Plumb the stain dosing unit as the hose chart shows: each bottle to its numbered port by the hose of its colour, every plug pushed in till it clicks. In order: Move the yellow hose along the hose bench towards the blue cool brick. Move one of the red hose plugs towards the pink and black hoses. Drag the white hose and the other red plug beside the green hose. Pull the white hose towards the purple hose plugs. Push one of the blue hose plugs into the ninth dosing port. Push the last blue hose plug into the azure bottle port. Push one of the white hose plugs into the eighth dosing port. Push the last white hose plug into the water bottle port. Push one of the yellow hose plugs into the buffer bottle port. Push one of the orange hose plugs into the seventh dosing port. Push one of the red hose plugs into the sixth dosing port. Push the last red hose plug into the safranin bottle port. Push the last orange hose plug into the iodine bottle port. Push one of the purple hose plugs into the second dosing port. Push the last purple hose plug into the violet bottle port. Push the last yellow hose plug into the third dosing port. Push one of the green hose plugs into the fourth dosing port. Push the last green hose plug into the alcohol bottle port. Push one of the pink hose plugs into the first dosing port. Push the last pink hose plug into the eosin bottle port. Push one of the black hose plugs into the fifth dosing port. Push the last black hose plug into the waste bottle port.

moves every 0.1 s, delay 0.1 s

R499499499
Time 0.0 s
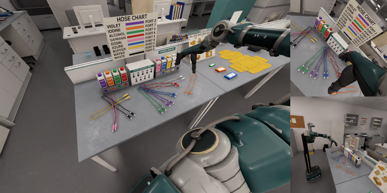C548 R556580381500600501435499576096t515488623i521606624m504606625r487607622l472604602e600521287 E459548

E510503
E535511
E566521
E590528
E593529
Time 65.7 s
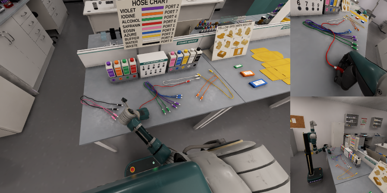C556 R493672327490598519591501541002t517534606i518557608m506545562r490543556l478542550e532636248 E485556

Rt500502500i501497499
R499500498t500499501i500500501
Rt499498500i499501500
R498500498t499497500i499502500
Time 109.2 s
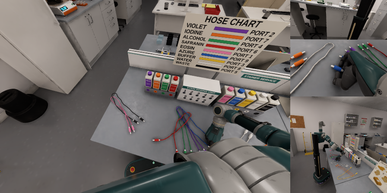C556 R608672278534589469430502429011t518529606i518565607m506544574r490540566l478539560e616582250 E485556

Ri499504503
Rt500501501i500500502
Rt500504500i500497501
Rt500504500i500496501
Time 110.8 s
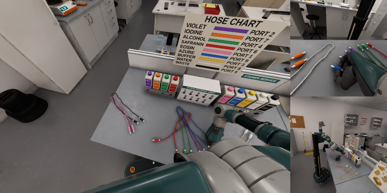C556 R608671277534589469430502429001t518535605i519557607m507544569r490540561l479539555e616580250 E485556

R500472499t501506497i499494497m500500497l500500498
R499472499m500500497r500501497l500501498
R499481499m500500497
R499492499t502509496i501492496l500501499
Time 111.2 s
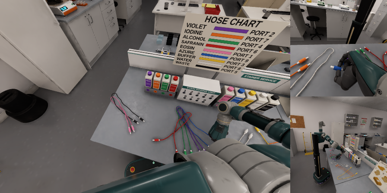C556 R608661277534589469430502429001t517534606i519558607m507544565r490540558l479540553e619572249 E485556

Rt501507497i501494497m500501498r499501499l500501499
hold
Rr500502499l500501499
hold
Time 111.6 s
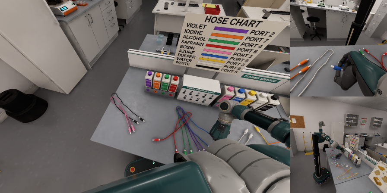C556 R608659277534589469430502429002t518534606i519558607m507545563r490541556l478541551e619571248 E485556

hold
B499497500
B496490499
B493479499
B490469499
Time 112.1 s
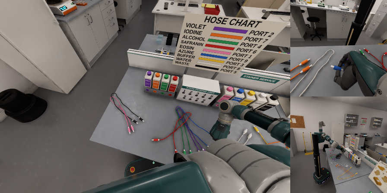C556 R609659277534589469430502429002t518534606i519558607m507545562r490543556l478542551e619571248 E485556

B488463500
B488462500
B489467499
B492475499
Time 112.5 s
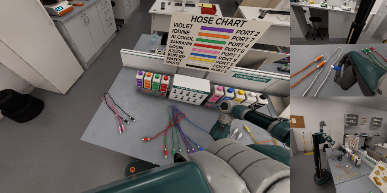C556 R608659278534589469430502429002t518534606i519558607m507545562r490543556l478542551e617571249 E485556

B496487500
hold
hold
hold
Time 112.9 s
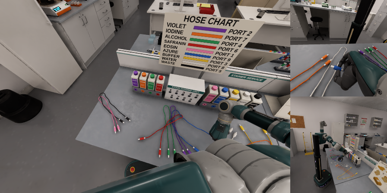C556 R607659277534589469430502429002t518534606i519558607m507545562r490543556l478542551e618571248 E485556

hold
hold
hold
hold
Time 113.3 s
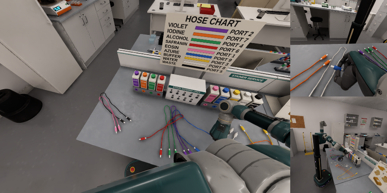C556 R608659277534589469430502429002t518534606i519558607m507545562r490543556l478542551e619571248 E485556

hold
R496494505500511500500
R493490511500522500500
R491488515500529500500
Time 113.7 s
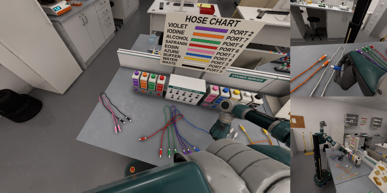C556 R607658279531589466424502436002t518534606i519558607m507545562r490543556l478542551e619571248 E485556

R490489514500531500500
R490490514500532500500
R491493512500532500500t502508495r499501500
R491495512500532500500t502507496e497509488
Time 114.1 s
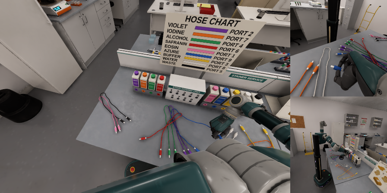C556 R603654284513589456403501474002t518534606i519558607m507545562r490543556l478542551e618576244 E485556

R492497511500532500500
R492498511500531500500
R492499510500531500500t501508496
R492499510500531500500t501507497
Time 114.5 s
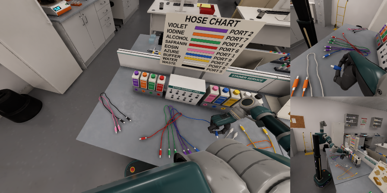C556 R599653289493589454402501518002t518534606i519558607m507545562r490543556l478542551e616580237 E485556

R492500510500532500500
R492500510500532500500e485521472
R492499510500532500500t501508496e482522471
R492499510501531500500t501507496e482518471
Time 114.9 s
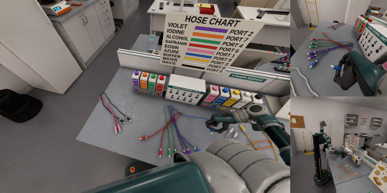C556 R595652294473588462419501559002t518534606i519558607m507545562r490543556l478542551e612586227 E485556

R492500510501531500500e484512472
R492500509500531500500t501507497e479517471
R491499510500532500500t501508496i501493497e473522472
R491499510501532500500t501507497i501494497
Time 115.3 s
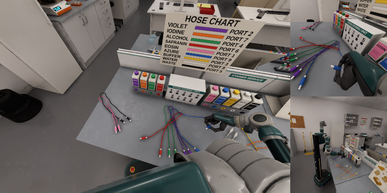C556 R592652299459588477452501588002t518534606i519558607m507545562r490543556l478542551e604593215 E485556

R491500510501532500500t501508496i501493497
R491500510500532500500
R491500510500532500500
R490500510501531500500
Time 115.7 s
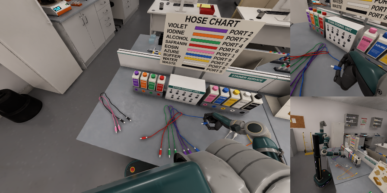C556 R589653304453588497496501600002t518534606i518558608m507545562r490543556l478542551e594599204 E485556

R490500510501531500500t502509495i502491495
R490499510501532500500t502511494i502490494e465522488
R490499511500532500500t501509495i501492495e457530494
R490499511500532500500t501511495i502490495e452533500
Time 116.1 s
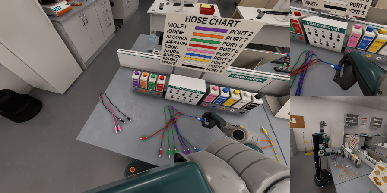C556 R586652308457588518539500592002t519535605i518558607m507545562r490543556l478542551e583604197 E485556

R490500511500532500500t501512494i502489494e456530504
R490501511500532500500t502514493i503487493e460526508
R491500511500532500500t502515491i503486491e463525513
R490500512500532500500e465524519
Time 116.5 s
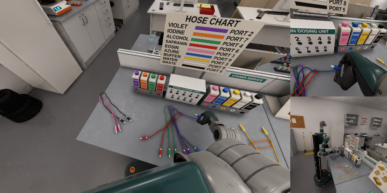C556 R583653313468588535575501566001t518535605i518557607m507545562r490543556l478542551e565616198 E485556

R490502513500532500500t502517491i503485491e469523524
R490504514500531499500e474522529
R491505515500531499500e481521534
R490508517499532500500e488519540
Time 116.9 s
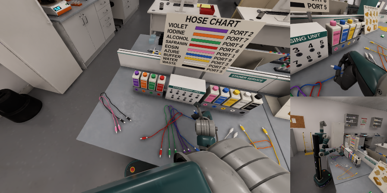C556 R580653319487588546596500527001t518535606i519558607m507545562r490543556l478542551e552625206 E485556

R490510519499532500500e495517546
R491513522499530499500e498515550
R493516523500527499500e501513550
R497519524500518500500t502514492i502486491e512507542
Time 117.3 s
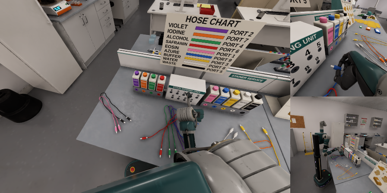C556 R577658327507588547599500484001t518535606i519558608m507545562r490543556l478542551e548632223 E485556

R501519521500508500500t502512494i502488493e522501530
R503513512t501510495i501489494e519498516
Rt502512494i501487493e509499506
R499500499500500500500t502509496i499491495r500500499
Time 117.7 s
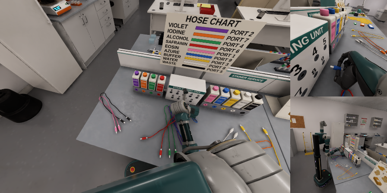C556 R578664334513588546596500473001t518535606i519558608m507545562r490543556l478542551e553634236 E485556

Ri502492496
Rt501508496i501493496
hold
hold
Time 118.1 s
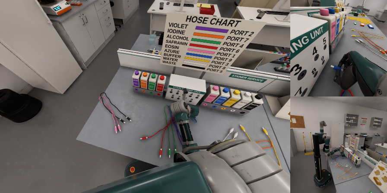C556 R578664334513588546596500473002t518535606i518558608m507545562r490543555l478542550e554634236 E485556

hold
R502499504e506499506
R504500509e510498511
R505500512e509499514
R504500511e505500513
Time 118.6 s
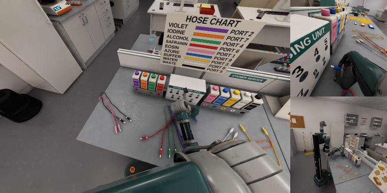C556 R579664336513588546596500472002t518535606i518558608m507545562r490543555l478542550e556634238 E485556

R503500509e502500510
R502499508e501499509
R502499506
R501499505
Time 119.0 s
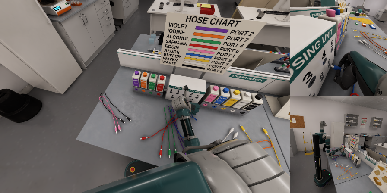C556 R580665340513588546596500473002t518535606i518558608m507545562r490543555l478542550e557633242 E485556

R501499505
R501499504
hold
R500499501t501509496i502491496
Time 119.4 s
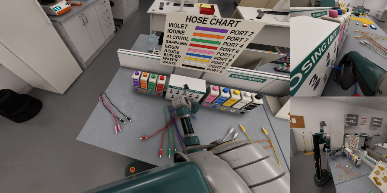C556 R581665342513588546596500473002t518535606i518558607m507545562r490543555l478542550e557633244 E485556

Rt501511495i502489495
Rt502513494i503488494
Rt502514493i503486492
Rt502516491i501484490
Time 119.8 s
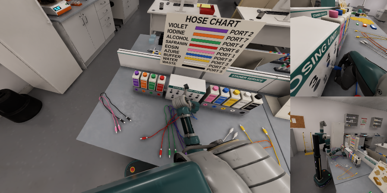C556 R581664342513588546596500472001t517535606i521558608m507545562r490543555l478542550e557633245 E485556

Rt503516491i498483489
Rt504515492i502484490
hold
R499500500500501500500t505519488i504480486r500500501
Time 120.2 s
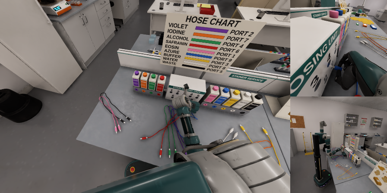C556 R581664342513588546596500472001t516536606i519558608m507545562r490543555l478542550e557633245 E485556

R499499502500503500500t505525482i505475480
R498498504500505500500t506526481
R499497506500507499500
R499498508500508499500i506474479
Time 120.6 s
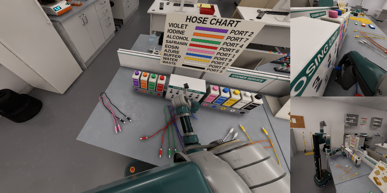C556 R581664343515588545595500469001t515536606i518558608m507545562r490543556l478542551e556634247 E485556

R500498509500508500500e498500518
R500497509501506500500e503498517
R501497510501504500500e503498514
R501497510501503500500
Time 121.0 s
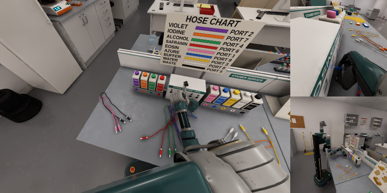C556 R581664345520588543591499459000t514537605i518559608m507545562r490543556l478542551e554634252 E485556

R501498510
R502499509
R503499509
R504499508
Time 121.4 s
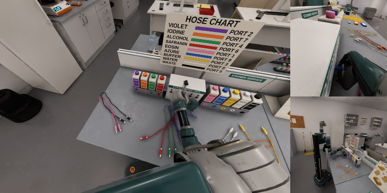C556 R581664346521588543590500456000t513537605i518559608m507545562r490543556l478542551e554634255 E485556

R503498505
R502497503
R501498501503499498500e507499496
R500498499505498498500
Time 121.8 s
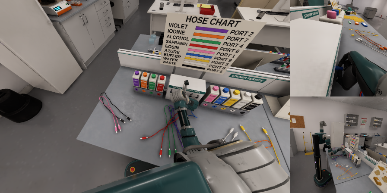C556 R582664346521588543590500457000t513537605i518558608m507545562r490543556l478542551e554634254 E485556

R500498499505498499500
Rt508526481i506473479r500500499e505499497
hold
hold
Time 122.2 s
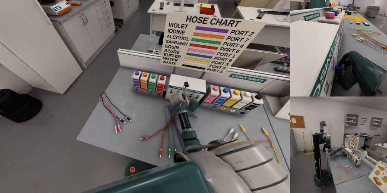C556 R582664345521585548591501459000t513537606i519558608m507545562r490543556l478542551e556633250 E485556

hold
Rt508524483i506475481m500500501r500500501l500500501
R500499500t506513493i503487491m500499505r500499504
Rt505498499i500502498m500498510r500497509l501498504
Rt504491502i499508499m500500508r500498505l501498505
Rt504490503i499509500r500499504
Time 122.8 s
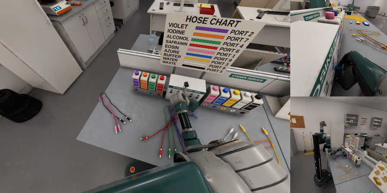C556 R582664345521585548591501458000t514536606i518559608m507544568r490541560l478541552e557633251 E485556

Rt502491502m500500502r500500504l500499503
Rt501498499i500502500m500499503l500500502
Rt500501498i500499500r500500505
Rl500500502
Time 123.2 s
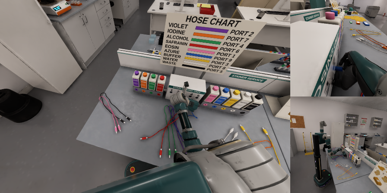C556 R582664345521585548591501458014t518527607i517567607m507543574r490540565l478539557e557633251 E485556

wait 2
R499500498l501500501
R499495497
R498485494r500501500
R496477487
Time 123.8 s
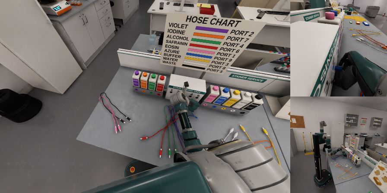C556 R582663345521585548591501458012t518528606i517566607m507543575r490540568l479539559e557633250 E485556

R494474478r500500498
R494480478
hold
R498498497
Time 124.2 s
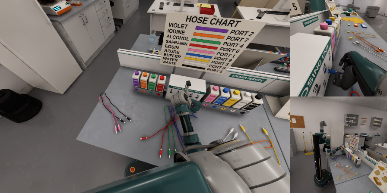C556 R580654338521585548591501459012t518528606i517566607m507543575r490540567l479539560e557634246 E485556

hold
hold
hold
hold
B497497500
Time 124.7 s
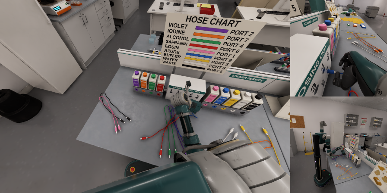C556 R580654338521585548591501459012t518528606i517566607m507543575r490540567l479539560e557634245 E485556

B491490500
B483482500
B476474501
B470467501
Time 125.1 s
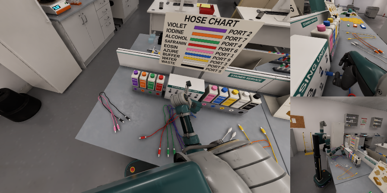C556 R580654337521585548591500458012t518528606i517566607m507543575r490540567l479539560e558633244 E485556

B464461501
B459456500
B456452501
B453449501
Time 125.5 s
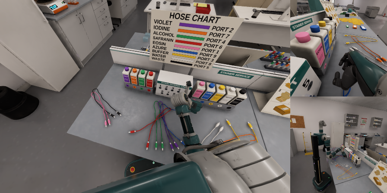C556 R580654337521585548591501458012t518528606i517566607m507543575r490540567l479539560e557633245 E485556

B452447501
B451446501
B451446501
B452448501
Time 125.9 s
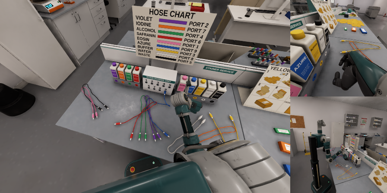C556 R580654338521585548591501459012t518528606i517566607m507543575r490540567l479539560e557634245 E485556

B454451501
R499499499 B458454501
B462459501
B468464501
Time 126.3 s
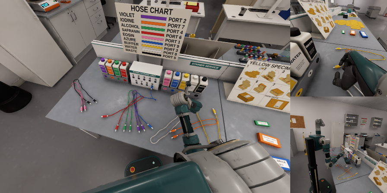C556 R579654338521585548591501459012t518528606i517566607m507543575r490540567l479539560e556634246 E485556

B473471501
B480478501
B486486500
B494493500
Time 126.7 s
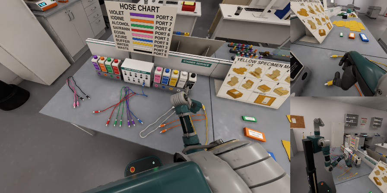C556 R579654338521585548591501459012t518528606i517566607m507543575r490540567l479539560e556634246 E485556

hold
hold
hold
hold
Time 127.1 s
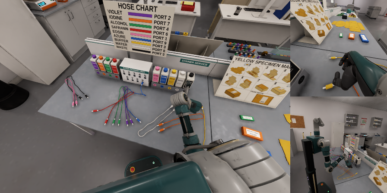C556 R579654338521585548591501459012t518528606i517566607m507543575r490540567l479539560e557634245 E485556

hold
hold
hold
hold
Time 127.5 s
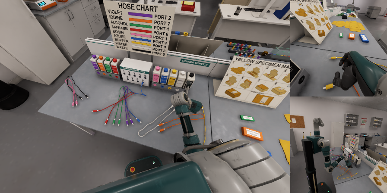C556 R580654338521585548591501459012t518528606i517566607m507543575r490540567l479539560e557634245 E485556

R489498498500489500500
R478497496500478500500
R472497494500471500500e523492470
R471497495500469500500e528489472
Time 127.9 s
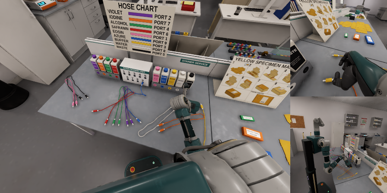C556 R574653337512585551597501477012t518528606i517566607m507543575r490540567l479539560e559633241 E485556

R472498496499467500500e532486475
R473499496499467500500e534483478
R475499496500468500500e536480481
R476499497500468500500e538477486
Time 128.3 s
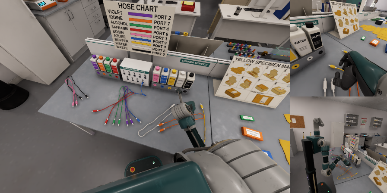C556 R562653336489586550598500522012t518528606i517566607m507543575r490540567l479539560e571628231 E485556

R477499497500468500500e540475492
R477499498500468500500e542472498
R477499498500468500500
R477499498499467500500
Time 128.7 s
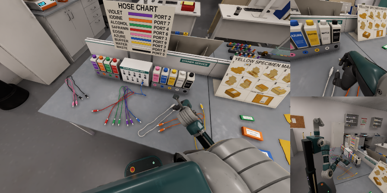C556 R552653335469586540579500562012t518528606i517566607m507543575r490540567l479539560e586618228 E485556

R477499498499467500500
R478499498500468500500e541460525
R478500498500468500500
R477500499500468500500
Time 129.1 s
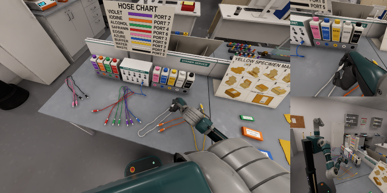C556 R542653333455587521544501590012t518528606i517566607m507543575r490540567l479539560e602605234 E485556

R476499500500468500500
R476499499500467500500
R476499499500467499500
R478499500500468499500e507462553
